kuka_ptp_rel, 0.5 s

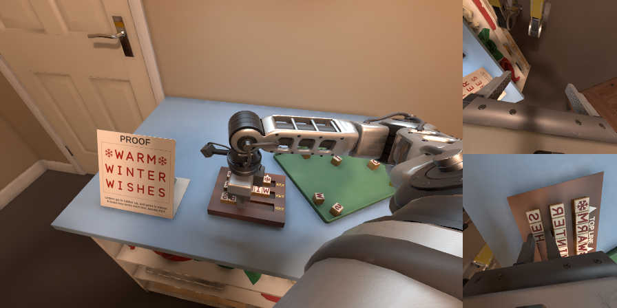R joints 34 62 -48 127 -115 96 13, 329 -254 40, 0 0 -100, 66 -75 0, 21. L joints -21 132 46 133 -49 76 -118, 283 189 277, 0 0 -100, 0 100 0, 110. Torso joints 356. Base. Head -37 43. Camera 106 -50 474, 58 -44 -68, -61 -79 0

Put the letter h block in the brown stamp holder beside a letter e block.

R: PTP_REL {A1 0.02, A2 -0.04, A3 -0.02, A4 -0.07, A5 -0.01, A6 0.00, A7 -0.03}
R: GRIP(35.9)
